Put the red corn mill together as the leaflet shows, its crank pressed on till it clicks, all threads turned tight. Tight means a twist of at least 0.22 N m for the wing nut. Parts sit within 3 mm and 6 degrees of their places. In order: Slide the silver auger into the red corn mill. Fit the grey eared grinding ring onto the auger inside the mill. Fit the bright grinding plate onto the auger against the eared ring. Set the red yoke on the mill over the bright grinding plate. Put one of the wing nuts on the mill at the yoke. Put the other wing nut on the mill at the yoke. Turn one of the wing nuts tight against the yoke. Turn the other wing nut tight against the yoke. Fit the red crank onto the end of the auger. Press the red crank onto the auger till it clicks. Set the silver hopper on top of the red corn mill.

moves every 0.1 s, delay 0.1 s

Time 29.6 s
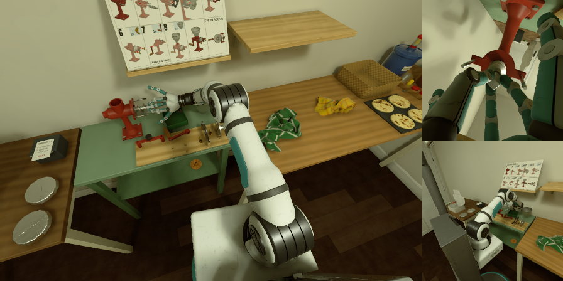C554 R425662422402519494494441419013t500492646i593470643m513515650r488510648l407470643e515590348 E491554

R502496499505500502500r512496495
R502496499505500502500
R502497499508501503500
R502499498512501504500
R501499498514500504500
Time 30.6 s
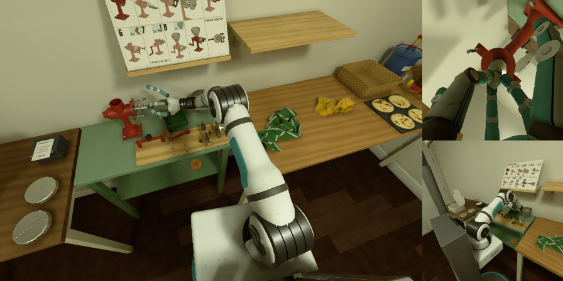C554 R425661421400507499499479402013t500492646i589471645m514514650r490511648l411471645e515591348 E491554

R501499498513501504500t501514491m483484487r512496495
R501499499510501504500t501516490m482482486r513495494
R501499499506500503500t501512493m483484488r511497496
R502499499t501512493m483485489
R502498499500500500500t501513492m483485488
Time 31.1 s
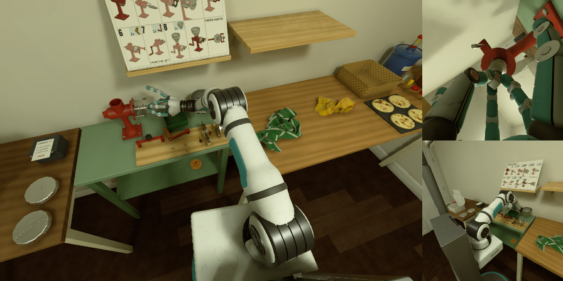C554 R425661421400500500500497400013t500492646i589471645m514514650r490512648l411471645e515594349 E491554

Rt501512492m482484487
R501498499499500500500t501513492m481484487
R501498500495498498500t501513492
R500498502491497497500t501514491r512496495
R500498504489496496500t501514491m481485487
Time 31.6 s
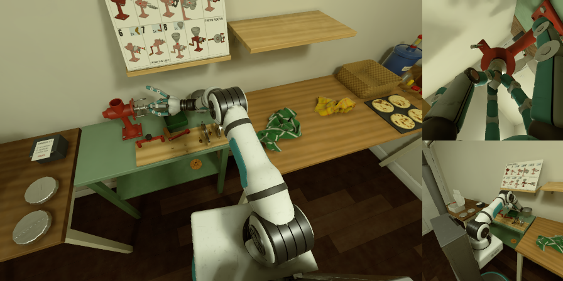C554 R425661422400503498502491400012t500492646i589471645m514514650r491512648l411471645e515594349 E491554

R500498504490496496500t501513491m482485488r511496495
R499498501494498498500t502513491m481485487
R498498499t502513492m480484487
R497498498t502514491m479484486
R497498498t502516490m479483486r512494494
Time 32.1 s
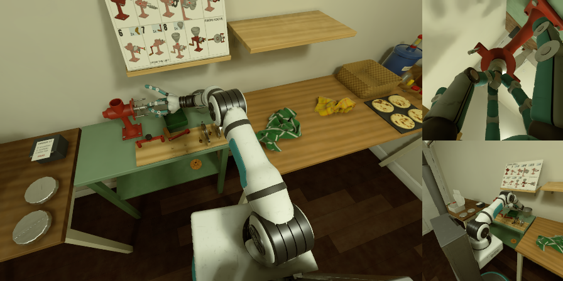C554 R424661423400507493506479402012t500493646i589471645m515514650r491513648l411471645e515596350 E491554

R497499498t502516489m478483485
R497499498t502516490
Rt502515490
R500498499t502515490
Rt503515490
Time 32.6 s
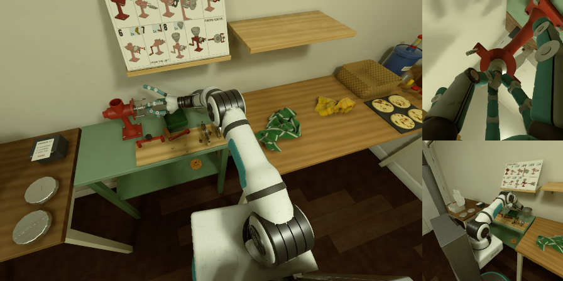C554 R422661422400507493506479402012t500493646i589471645m515514650r491513648l411471645e514597350 E491554

Rt503515490
R500498499t503515490m477484485
R496498498499501500500t503515490
R491498497498501499500t503515490
R488498496498500499500t503515490
R488498496498500500500t503515490
R488498495498501500500t503515490
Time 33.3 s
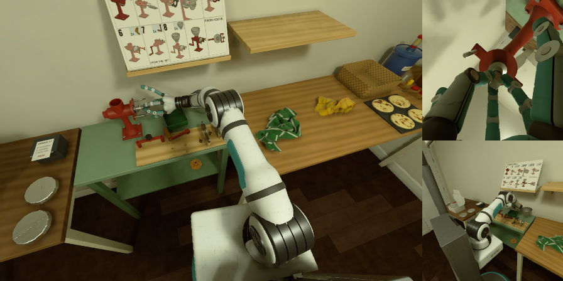C554 R419661421401508493505477403012t500493646i589471645m514515650r492513648l411471645e512597349 E491554

R488498495497501500500t503515490m476484485r511494495
R488498495497501500500t503515490
R488498496498501499500t503515489m476484484r511494494
R489498496498500499500t503515490
R492498496t503515490
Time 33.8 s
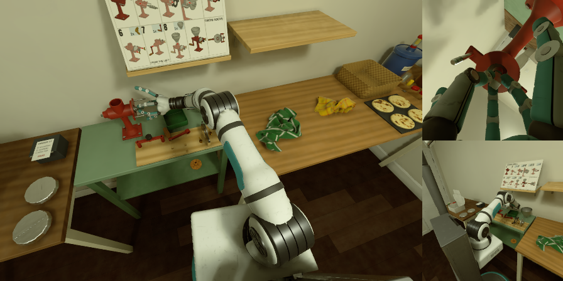C554 R411661419401508493504473404012t500493646i589471645m514515650r491513649l411471645e509597347 E491554

R496499497t504515490
R499498499t504515490
Rt504515490
Rt504515490
Rt503511493m485485489r508495496
Rt501504498m493496497r503498499
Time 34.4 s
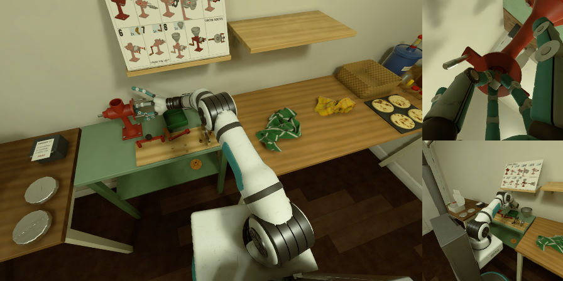C554 R409661418401509492505471404012t500493645i589471645m514515650r491513648l411471645e507598347 E491554

Rt500499500m500501500r500501500
hold
Rm499501500r499501500
Rt500499499m499501499
Rt500497500m500502499r498503500
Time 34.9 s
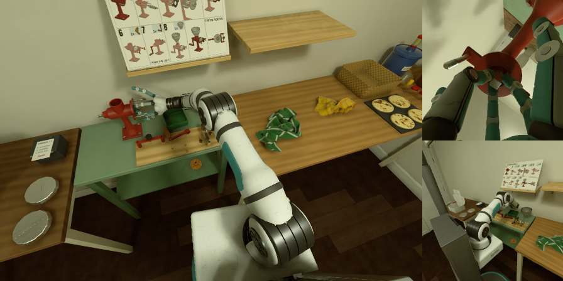C554 R409661419401509493505471404016t500491646i589471645m516517651r491514649l411471645e507597347 E491554

Rt500491500i508498496m501503498r497504499l492497496
Rt500488501i513496492m500504497r496506499l487496492
Rt500488501i518494488r496505499l487496492
Ri516495489m499501498r498503499l487496491
Ri512496491m499500499r499501499l490497493
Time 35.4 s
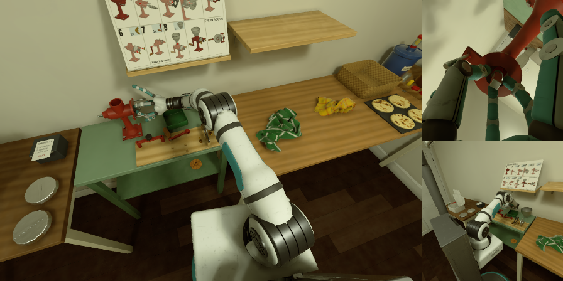C554 R409661419401509493504471404030t500480646i600467639m516520648r487519647l401468639e507597347 E491554

R503499499l492497494
R508500502i503499497m499499500l493498494
R514501505
R523500508
R529496509499502499500i503499497
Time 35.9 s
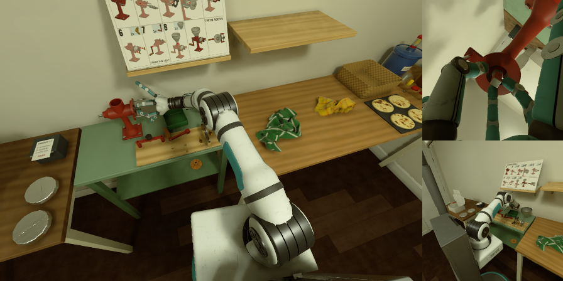C554 R412662420401509493504471404032t500476647i611464631m515520647r486520646l389464630e509598348 E491554

R529487506498507498500
R526478503498512496500
R523476498499515494500
R522478495499517493500
R523482492498517493500
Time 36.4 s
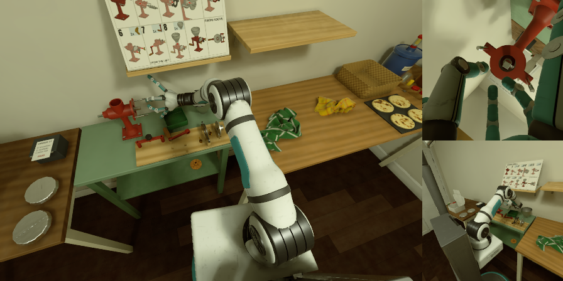C554 R426655423401514509487469406032t500476647i612464630m514519647r486520646l387464629e516581344 E491554

R524486489498516493500
R525490487499516493500
R526493484499515492500
R528497481498515491500
R529501478498515491500
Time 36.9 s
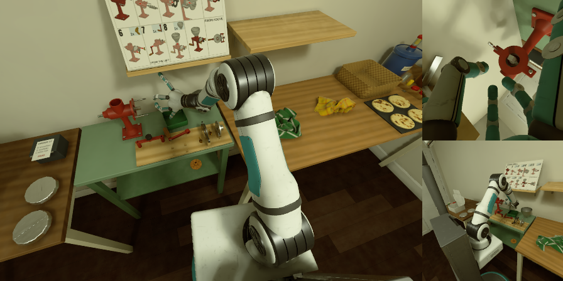C554 R439649418412528538454471416032t500476647i612464630m514519647r486520646l387464629e521558328 E491554

R531506475497515491500
R533510474496515490500
R534513473496514490500
R535516472496513490500
R537519473495513489500
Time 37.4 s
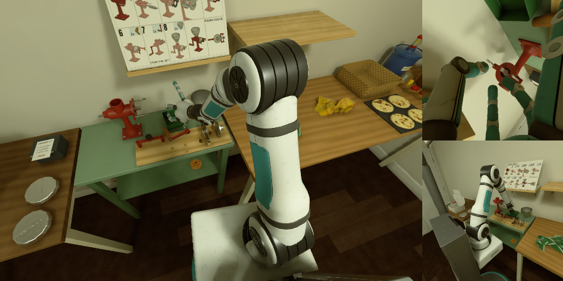C554 R457654406432545558428477434032t500476647i612464630m514519647r486520646l387464629e525544312 E491554

R538520474494513489500
R538519476493512489500
R538518479493512488500
R537516483494511489500
R534514488494509490500
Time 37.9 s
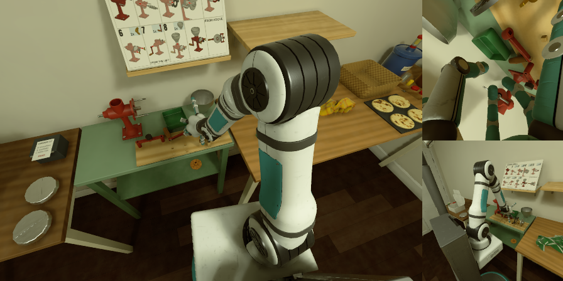C554 R479665392459564565411488456032t500476647i612464630m514519647r486520646l387464629e528539303 E491554

R531510492494507491500
R528507495495506493500
R525505498496505495500
R520503499496504496500
R511501499498502497500
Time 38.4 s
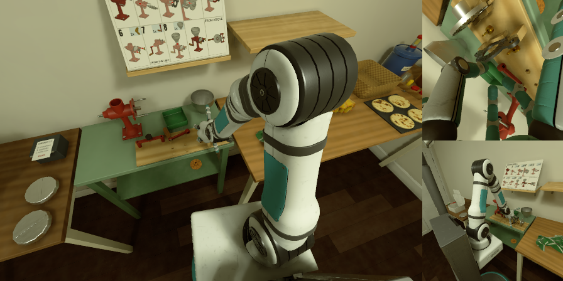C554 R495671388478575562405498468032t500476647i612464630m514519647r486520646l387464629e531537300 E491554

hold
hold
hold
R500505505
R499511509
